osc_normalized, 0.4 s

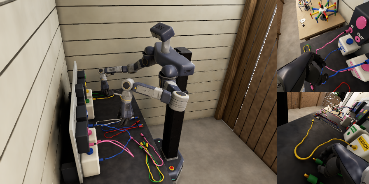R 435 -358 16, -18 6 -98, 8 100 5, 22, tips 15 28 124, 23 65 126, 6 65 125, -10 40 66, -21 39 60. L 444 363 257, 29 -36 -89, 12 -90 41, 24, tips 15 -27 124, 24 -66 125, 6 -66 125, -10 -40 66, -21 -39 59. Base. Camera 583 1299 1014, -23 -83 -51, -97 25 2

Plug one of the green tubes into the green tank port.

[0.000, 0.000, 0.000, 0.000, 0.000, 0.000, 0.87, 0.004, 0.022, 0.001, 0.000, -0.039, 0.001, 0.000, -0.040, -0.001, 0.000, 0.000, 0.000, 0.000, 0.000, 0.000, 0.000, 0.000, 0.000, 0.000, 0.000, 0.000, 0.50, 0.000, 0.000, 0.000, 0.000, 0.000, 0.000, 0.000, 0.000, 0.000, 0.000, 0.000, 0.000, 0.000, 0.000, 0.000, 0.000, 0.000, 0.000]
